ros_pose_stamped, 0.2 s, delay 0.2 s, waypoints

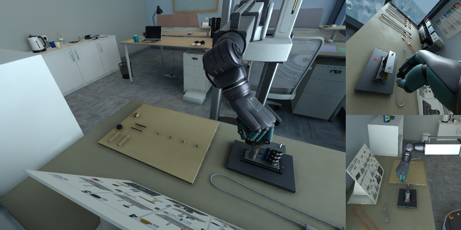R 755 119 124, 0 -1 -100, 31 95 0, 17, tips 15 31 122, 24 64 122, 7 62 123, -8 29 64, -17 31 56. Base. Camera 1119 88 443, -70 -40 -59, -46 89 -6
pose: {position: {x: 0.7552, y: 0.1192, z: 0.1244}, orientation: {x: 0.157, y: 0.988, z: -0.002, w: 0.001}}
gripper: {position: 0.0171}
thumb: {thumb_x: 0.0154, thumb_y: 0.0309, thumb_z: 0.1215}
index: {index_x: 0.0236, index_y: 0.0638, index_z: 0.1224}
middle: {middle_x: 0.0067, middle_y: 0.0623, middle_z: 0.1228}
ring: {ring_x: -0.0078, ring_y: 0.0288, ring_z: 0.0636}
little: {little_x: -0.0174, little_y: 0.0311, little_z: 0.0565}
base: {forward: 0.0000, left: 0.0000, turn_left: 0.000}

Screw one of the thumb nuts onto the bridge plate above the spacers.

pose: {position: {x: 0.7248, y: 0.1933, z: 0.1436}, orientation: {x: 0.058, y: 0.998, z: 0.001, w: 0.000}}
gripper: {position: 0.0028}
thumb: {thumb_x: 0.0155, thumb_y: 0.0419, thumb_z: 0.1186}
index: {index_x: 0.0231, index_y: 0.0599, index_z: 0.1214}
middle: {middle_x: 0.0061, middle_y: 0.0564, middle_z: 0.1209}
ring: {ring_x: -0.0086, ring_y: 0.0282, ring_z: 0.0628}
little: {little_x: -0.0166, little_y: 0.0310, little_z: 0.0576}
base: {forward: -0.0001, left: 0.0000, turn_left: 0.000}
